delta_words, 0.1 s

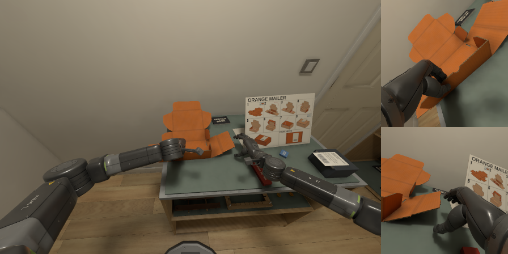R 249 530 463, -36 76 54, 10 -55 83, 83, tips 15 -2 125, 21 96 126, 4 96 125, -13 96 122, -27 96 106. L -46 531 412, -1 99 10, -9 10 -99, 1, tips 17 -37 124, 20 -55 126, 4 -52 125, -13 -49 122, -27 -50 109. Base. Head 0 38. Camera 1396, 0 65 76, 100 0 0

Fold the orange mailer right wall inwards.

R left 1 down 5 near 8 tipnear 6 ccw 5 tipleft 6 open 2t500499500i500501500m500501500r500501500l500501500 L right 0 tipaway 0 open 7t499505500i500495500m500493500r500493500l499491500 B500500500 E500500
